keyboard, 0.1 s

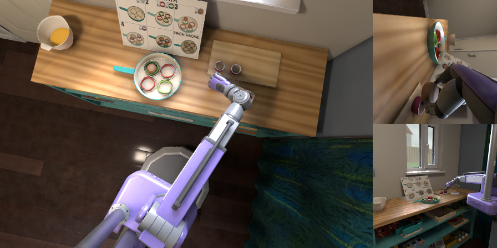R 148 1013 313, 14 73 67, -98 0 20, 22, tips 15 16 122, 15 75 123, 7 33 70, -7 29 64, -17 31 57. Base. Camera 1105, 0 100 8, 100 0 0

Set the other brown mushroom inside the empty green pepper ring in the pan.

> a23 s3 q2 x15
